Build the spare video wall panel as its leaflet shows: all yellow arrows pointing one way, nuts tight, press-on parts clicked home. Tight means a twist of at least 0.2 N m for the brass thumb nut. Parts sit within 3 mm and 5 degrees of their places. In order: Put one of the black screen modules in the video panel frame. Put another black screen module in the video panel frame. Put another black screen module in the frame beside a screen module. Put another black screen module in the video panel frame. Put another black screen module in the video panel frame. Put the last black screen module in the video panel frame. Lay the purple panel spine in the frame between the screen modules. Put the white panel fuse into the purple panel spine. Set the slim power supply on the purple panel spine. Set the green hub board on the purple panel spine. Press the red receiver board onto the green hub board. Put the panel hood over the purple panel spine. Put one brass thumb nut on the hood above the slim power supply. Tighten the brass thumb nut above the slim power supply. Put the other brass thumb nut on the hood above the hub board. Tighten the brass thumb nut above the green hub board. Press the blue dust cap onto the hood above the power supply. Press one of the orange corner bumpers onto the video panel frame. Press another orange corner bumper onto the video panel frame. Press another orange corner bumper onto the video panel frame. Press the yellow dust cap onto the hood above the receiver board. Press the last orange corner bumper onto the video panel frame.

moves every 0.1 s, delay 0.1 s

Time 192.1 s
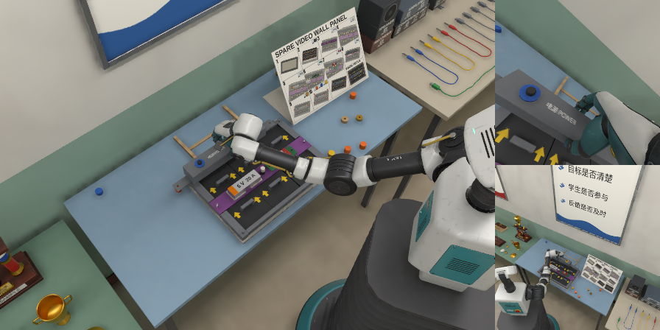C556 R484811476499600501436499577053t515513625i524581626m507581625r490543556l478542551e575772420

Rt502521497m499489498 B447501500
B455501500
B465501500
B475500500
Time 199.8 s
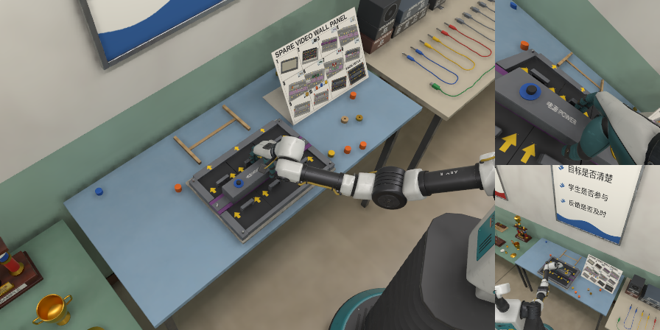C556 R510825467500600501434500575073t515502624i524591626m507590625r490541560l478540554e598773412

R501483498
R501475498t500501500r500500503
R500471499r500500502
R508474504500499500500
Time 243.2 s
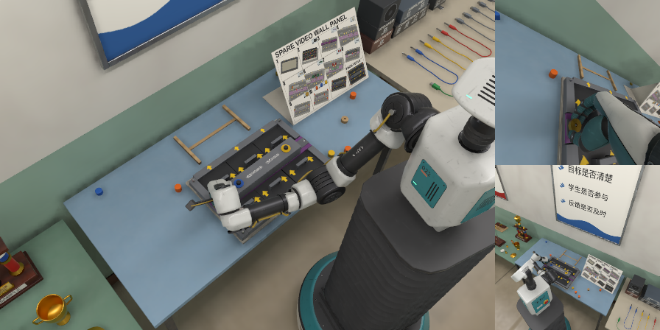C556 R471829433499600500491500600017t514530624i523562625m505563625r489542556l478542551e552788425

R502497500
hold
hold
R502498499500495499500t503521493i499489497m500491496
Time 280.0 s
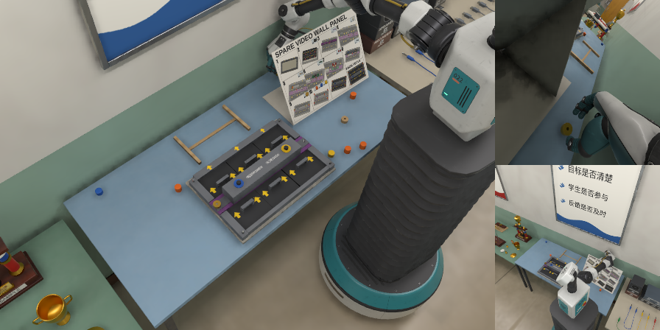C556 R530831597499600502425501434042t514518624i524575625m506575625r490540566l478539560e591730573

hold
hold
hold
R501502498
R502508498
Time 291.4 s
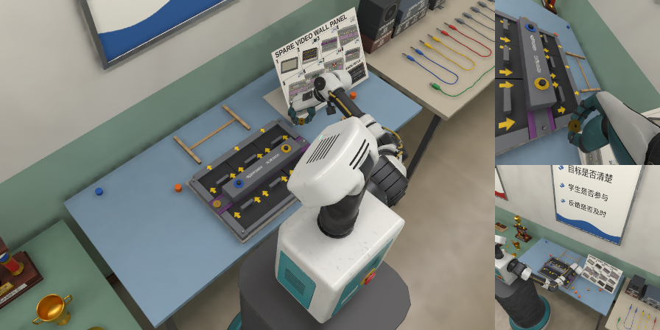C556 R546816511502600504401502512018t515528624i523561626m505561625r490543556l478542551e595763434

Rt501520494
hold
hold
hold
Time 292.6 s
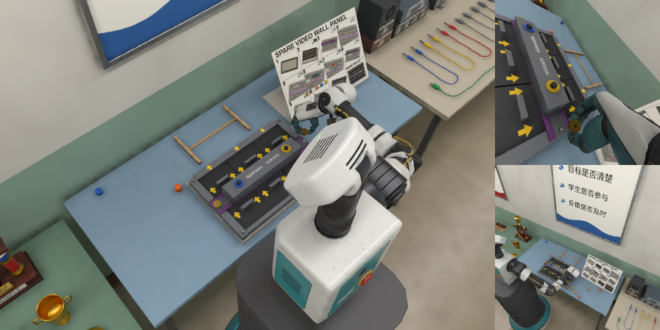C556 R548821502501600501403500524018t515528624i523561625m506561625r490543556l478542551e606764426

R499500496
hold
hold
hold
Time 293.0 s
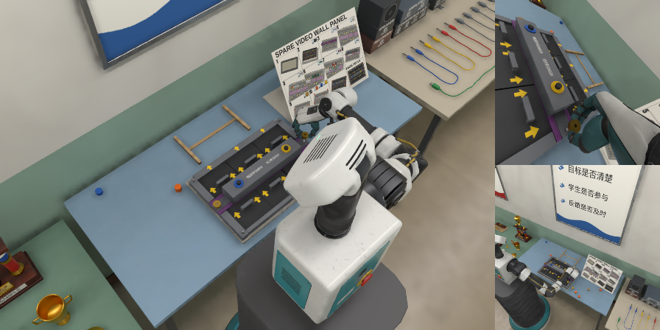C556 R548822500500600500403500525018t515528624i523561625m506561625r490543556l478542551e607764425

R499503500
R499508500
R498507500
R499503500
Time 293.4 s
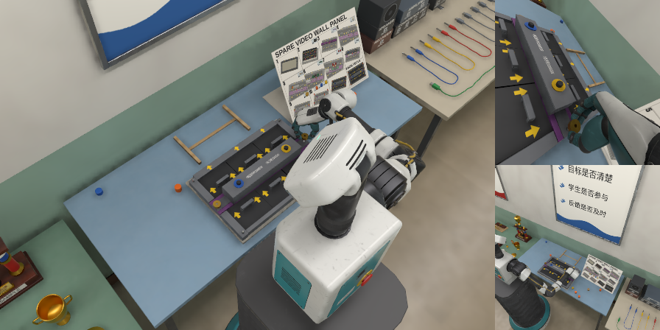C556 R548825501500600500403500525018t515528624i523561625m506561625r490543556l478542551e605766425

R499501499
R499502499
R500502499
R500502499
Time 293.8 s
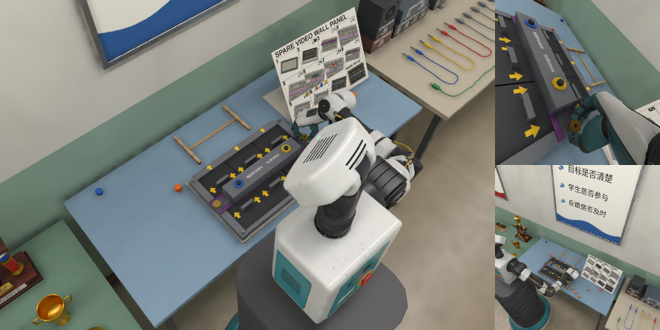C556 R548826501500600500403500525018t515528624i523561625m506561625r490543556l478542551e604767425

R499501499
hold
hold
R500500499
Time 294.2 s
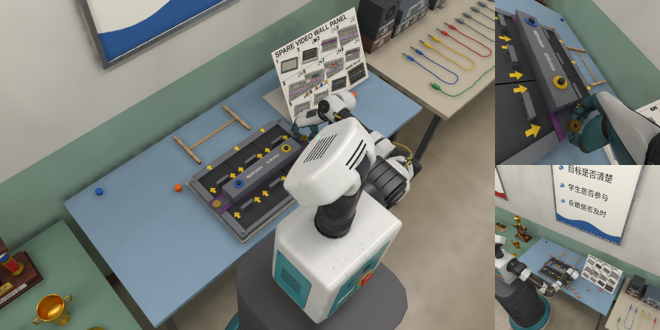C556 R548827501500600500403500525018t515528624i523561625m506561625r490543556l478542551e603767425

R500501499
R499501499
R499501499501503500500
R499500499501516500500
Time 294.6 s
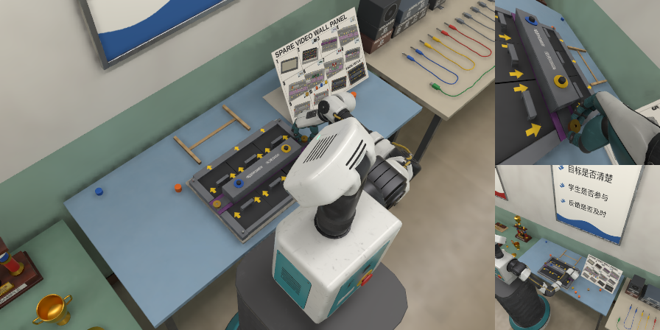C556 R548828501500600500403500526018t515528624i523561625m506561625r490543556l478542551e603767424

R499499499500531500500
R499499499500538500500
R499499498500540500500
R499499498500541500500
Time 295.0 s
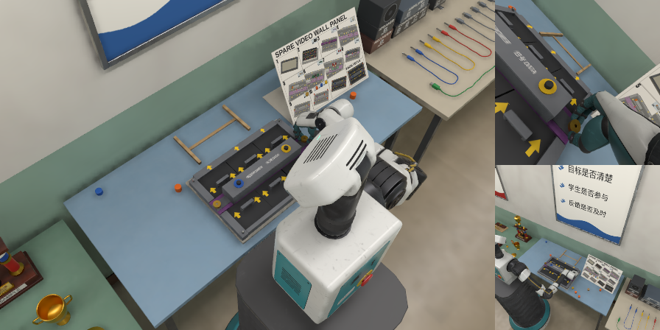C556 R548828501501600500427500568018t514528624i523561625m506561625r490543556l478542551e606772416

R499500498500543500500
R499500498501547500500
R499500498501552500500
R498500498500556500500
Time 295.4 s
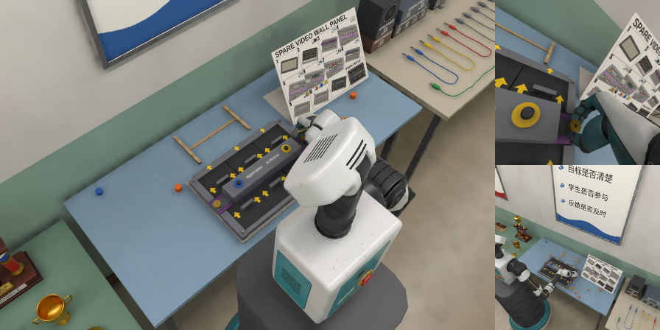C556 R548828501500600500485500599018t514528624i523561625m506561625r490543556l478542551e594782408

R498500498500559500500
R498500498500560500500
R498500498500560499500
R498500498500559499500i499493498m500485493
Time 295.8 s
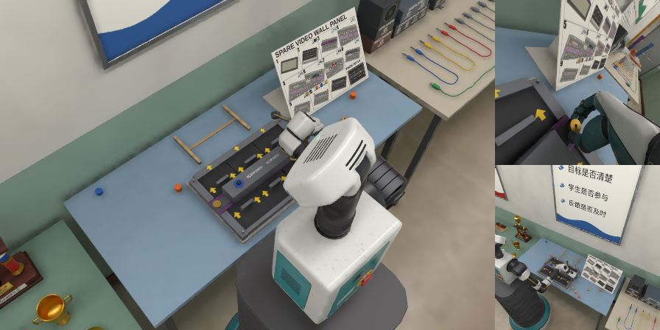C556 R549828501499600500564500576018t514528624i523561625m506562625r490543556l478542551e570786410

R497500498500560500500
R497500499499560500500
R497499499499558500500
R497499498500539500500
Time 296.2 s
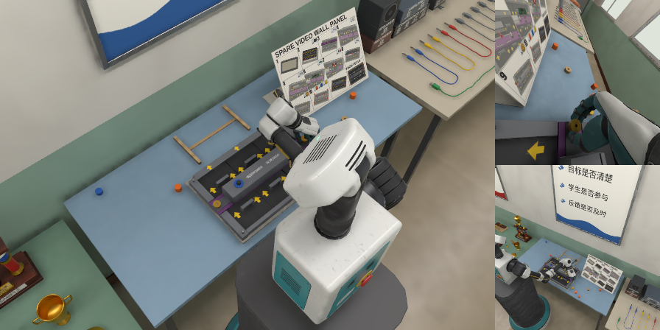C556 R549828501500600500600500502018t513529624i523561625m507562625r490543556l478542551e551776425

R497499498500516500500
hold
Rt503518495
hold
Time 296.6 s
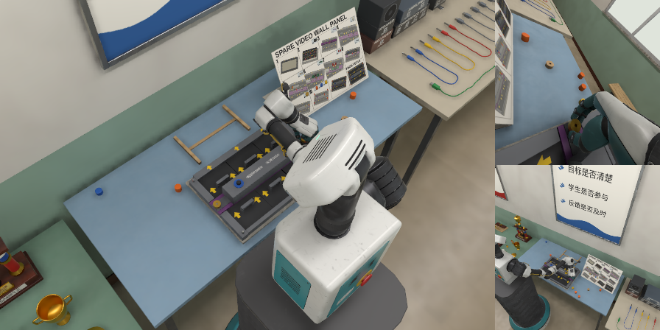C556 R549828501500600500599500488018t514529624i524561626m507562625r490543556l478542551e549773427

R497499499500498500500t501510497i499496498m499491496
R498499499500493500500t499501500i500499500m500499500
R499499499500480501500t499498500i500502500m500502500
R499499499500461501500t499496500i500503500m500504500
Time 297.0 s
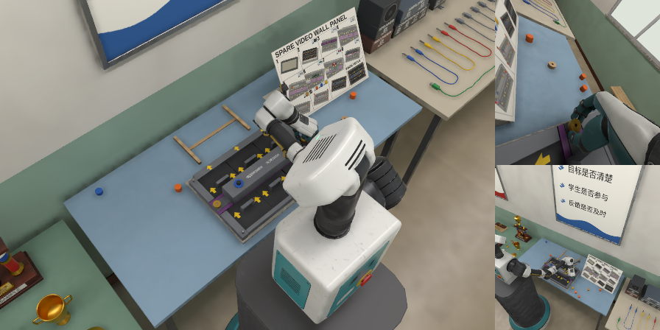C556 R549828501500600500600500502021t514528624i524563626m506564626r490543556l478542551e551776425

R500499499500448500500t500494500i500507500m500506500r500499502l500499501
R501499498500444500500t501497500i500506500r500498504l500499504
R501498498501443500500m500503500r500499503l500499503
R500498499501444500500t501501500i500501500m500500499r500499506l501499505
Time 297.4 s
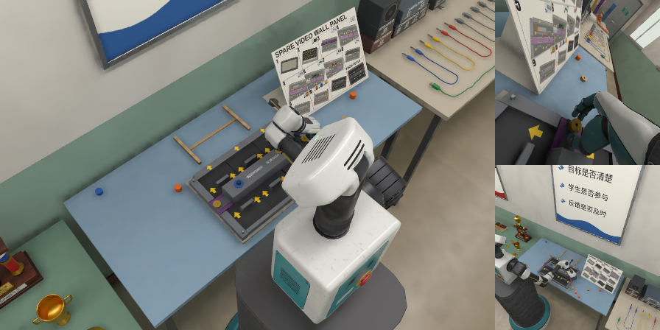C556 R549829501500600500570500571032t514523624i524570626m506570626r490541559l478541554e568786411

R500498499501442500500i500499500
R500498499500443500500r500499505l500500503
R500498499500444500500r500500502l500500502
R499498499500446501500m500500501r500500502
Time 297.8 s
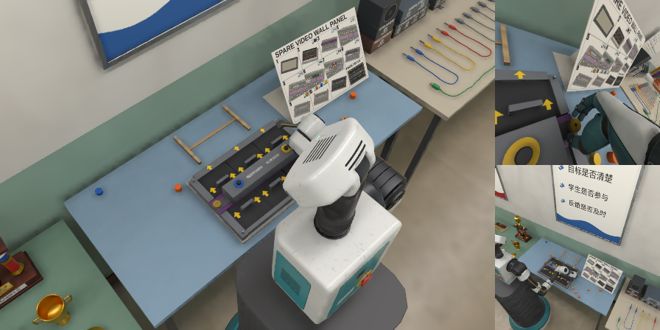C556 R549828501501600500495500600030t515524624i524569626m506569625r490540565l478540558e591783407

R499498499500448501500
R499498499500454501500l501500501
R500498500500459501500
R500498500499461501500l500499501
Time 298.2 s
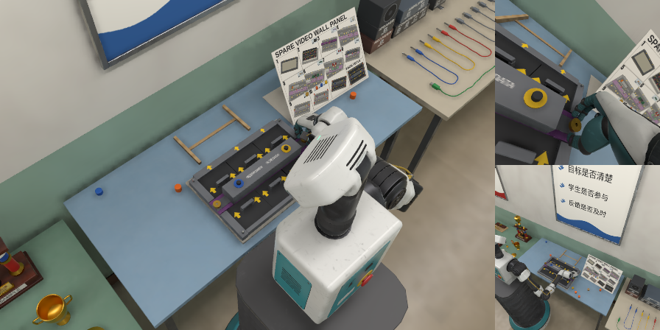C556 R549829501501600501432500574030t515524624i524569626m506569626r490540566l479540559e606773414

R500498500499461500500
R500498500499461500500
R499498500499468501500
R499497500499482501500
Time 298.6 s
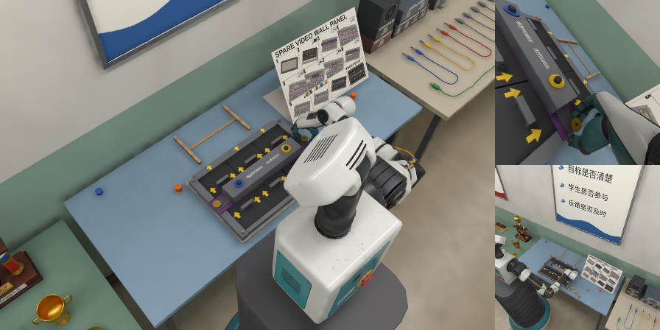C556 R549829501501600501404500529030t515524624i524569626m506569626r490540566l478539560e604768424

hold
hold
hold
R500498499500501500500t500505500i500494500m500494500
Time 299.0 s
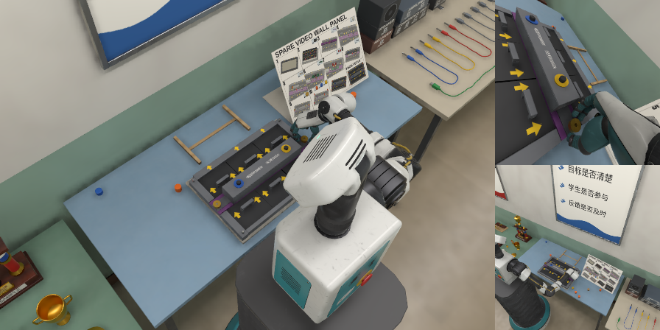C556 R549828501500600500403500525030t515524624i524569626m506569626r490540566l478539560e603767425

R499498499500502500500
R499498499500504500500t500505500i500493499m500494499
R499499499500509500500t500501500i500498499m500495499
R500499499500521500500t501510498i499495499m500495498r500500499l501500499
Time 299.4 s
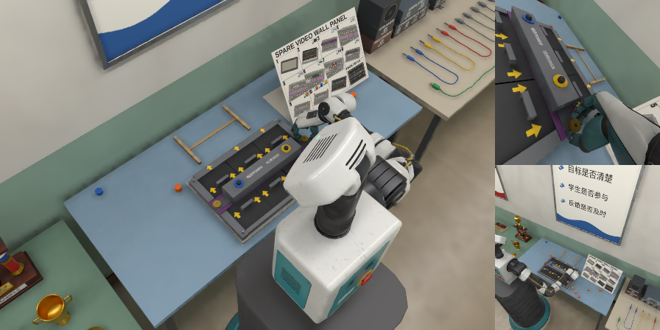C556 R549828501500600500405500531021t515527625i524564625m506563625r490540566l478539560e604767424

R500499498500532500500t502520493i498490497m499492496r500500497l501500497
R500499498500539500500t504527490i498486496m499489495
R499498498501540500500i498486495r500500497l501500497
R499498499501541500500t505525491i498485495m500488495r500500497l501501497
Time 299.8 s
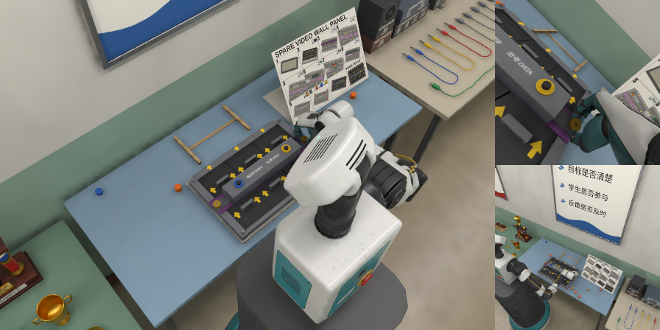C556 R549828501500600500433500574017t513531624i524563626m506562625r490540563l479539557e606773415

R498498499501543500500i497484495
R498498499500549500500r500500497l500500498
R499499499500553500500t505524491i497486495l500500498
R499499499500557499500t506523492m499489496r500500497l500500498
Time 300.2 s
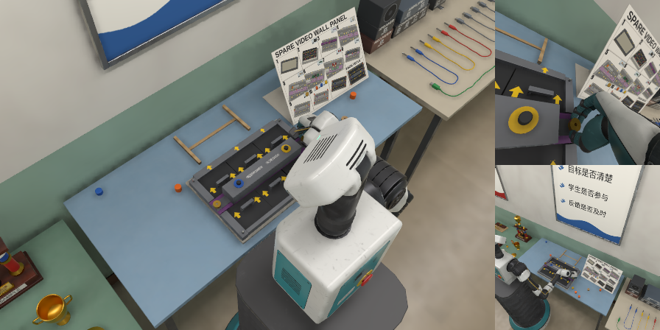C556 R549828501499600500495500600017t513530624i524563626m506562625r491540559l479539553e593783407

R499499499500559499500t506522492i498487495m499490496l500501498
R498499500500558499500r499501498
R498499500500558499500t505521493m500492497l500501499
R499499500499558499500i497488496l500501499
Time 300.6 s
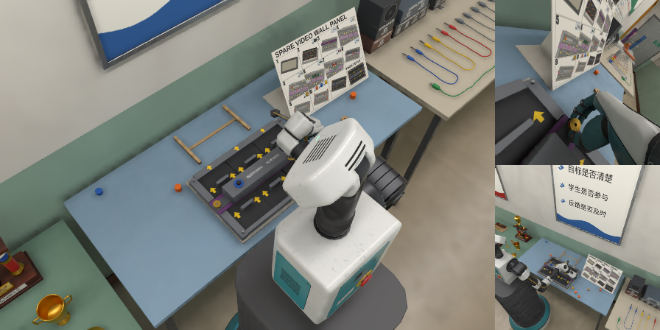C556 R549829501499600501571500571017t514529624i525562625m506561625r490541557l479541552e568786411

R499498500499559499500t505522492r500502499
R499498500499558499500
R499498500499551499500
R499498499500531500500t506524492i498487496m500491496
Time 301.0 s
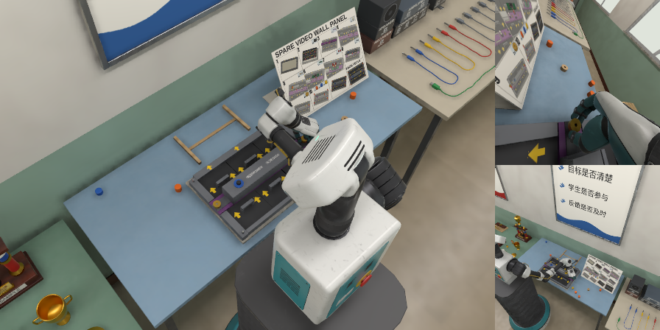C556 R549829501500600500600500497017t513530624i524562625m506561625r490542556l478541551e551775426

R499498499500510500500
hold
hold
R500498500500494500500t504516495i498491497m500494497
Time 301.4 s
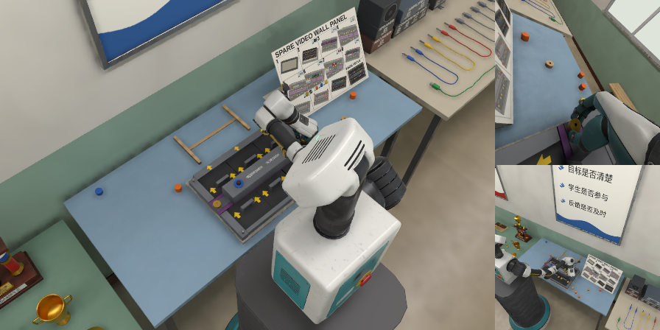C556 R549829501500600501599500488017t514530624i524562626m506561625r490543556l478541551e549774427

R500498500500486500500t501504499i500498499m500499499
R499498500499469500500t500499500i500502500m500502500
R499499500499453500500t500497500i500504500m500504500
R500498499500444501500t500495500i500506500m500507500r500500501l500500501
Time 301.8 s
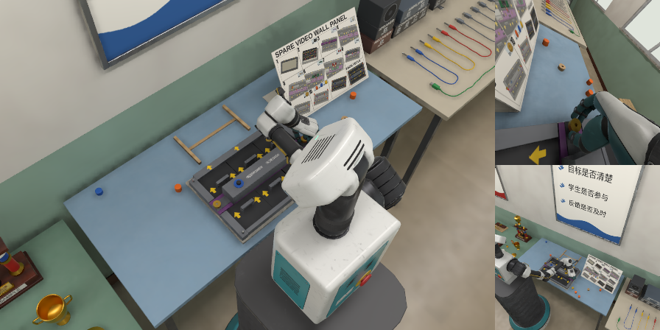C556 R549829501500600500596500528022t514528624i524565626m506565625r490543556l478541551e556781419

R500498498500441500500t501495500i500505500m500506500r500500503l500499503
R500498498500443500500i500503500r500499503
R499499498500443500500t501500500m500501500r500498506l501498505
R499498499501442500500m500499500l500499504
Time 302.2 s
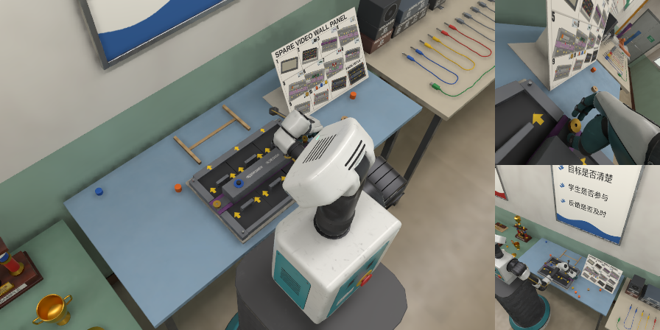C556 R549829501500600500543500590032t514523624i524570626m506570625r490541560l478540554e577787408

R499498499500443501500i500499500r500500504l500500503
R500499499500445501500r500500502l500500502
R500499499500447501500r500500502
R499498499500452501500l501500502
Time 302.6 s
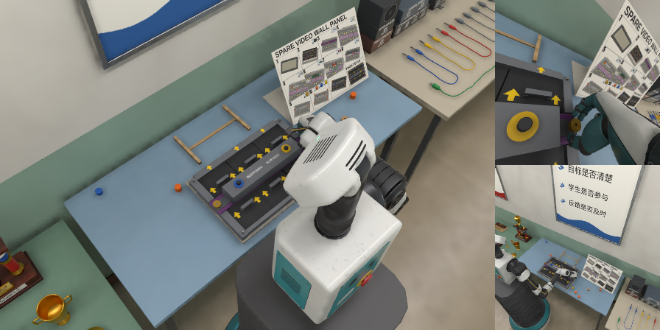C556 R549829501501600500465500594030t515524624i524569626m506569625r490541565l478539558e600779409

R499497500500457501500r500500501
R500498500500460500500
R500499500499460500500
R500499500499460500500
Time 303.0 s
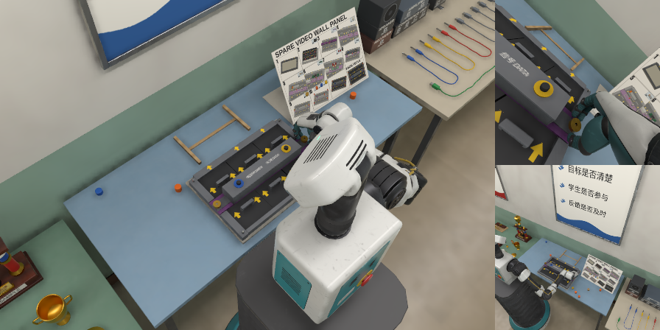C556 R549829501501600501418501557030t515524624i524569626m506569625r490541566l479539559e606770418

R499498500499463501500
R499497499499476501500
hold
hold
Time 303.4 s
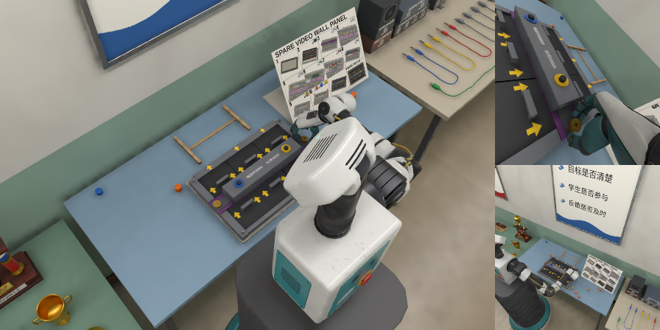C556 R549829501500600500403500524030t515524624i524569626m506569625r490541566l479539559e603767424

hold
Rt500509500i500494500m500495500
R499498499500502500500
R499498500500505501500t500504500i500494500m500495500
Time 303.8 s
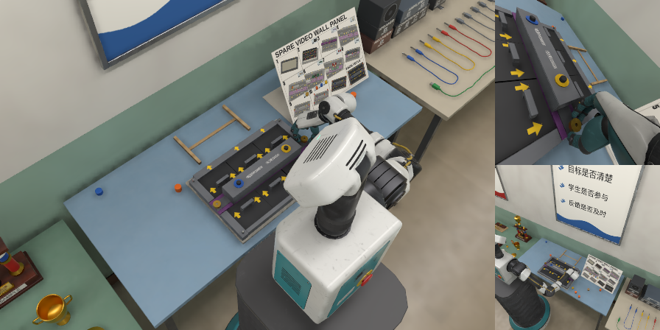C556 R549829501500600500403500526021t515529624i524565626m506566625r490541566l479539559e603767424

R499498499500509501500t501500500i500498500m500499500
R499499499500521500500t501510497i499495498m500496498r500500499l500500499
R500499499500532499500t502521493i498491497m499492496r500500497l500500497
R499498499500538500500t503527490i498488496m499488495
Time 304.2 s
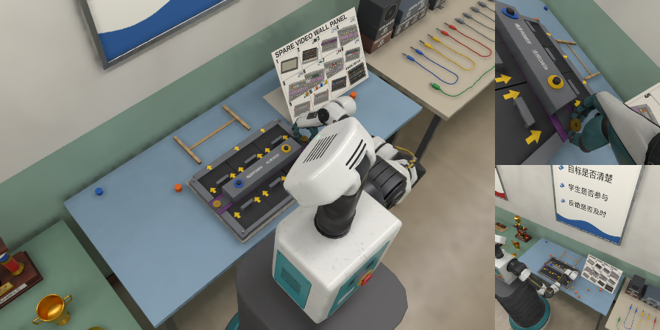C556 R549829501500600499414500551019t514530624i524563625m506564625r490541564l479539558e607769420

R499498499501541500500r500500497l501500497
R499498500501541500500i498487496m500488495r500500497
R499498500500543500500l501501498
R499498500500548500500i497487495r500500497l500500498
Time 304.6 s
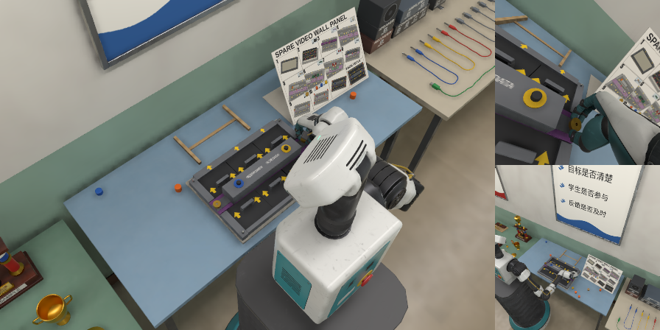C556 R549829501499600500458500591017t514531624i525562625m506564625r490540561l479540555e602777410

R499498500500554499500
R499498500500557499500r500501497l500500498
R499498500500558499500
R500498500500557499500
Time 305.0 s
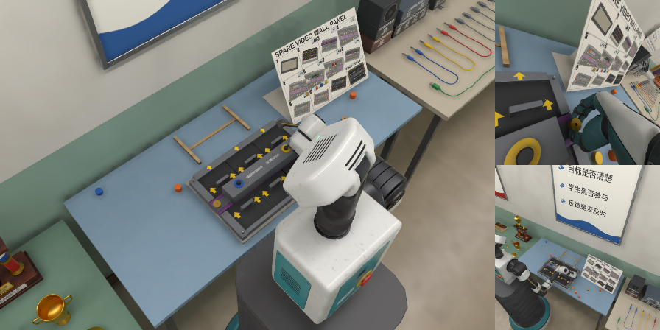C556 R549829501499600500536500593017t514531624i524562625m506564625r491541558l479540553e580786407

R500498500499558499500t505525491r499501499l500501499
R500498500499559499500
R500498499499559499500
R500498499499558499500r500501499l500501499
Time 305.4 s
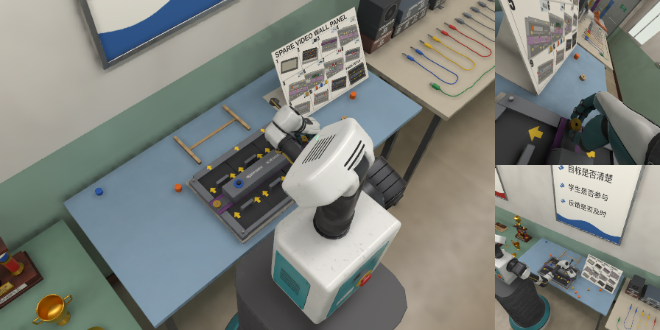C556 R548829501499600501594501535017t514531624i524562625m506564625r490542557l478541552e558782418

R500498499499550499500
R500497498499530499500
R501497498499511500500
hold
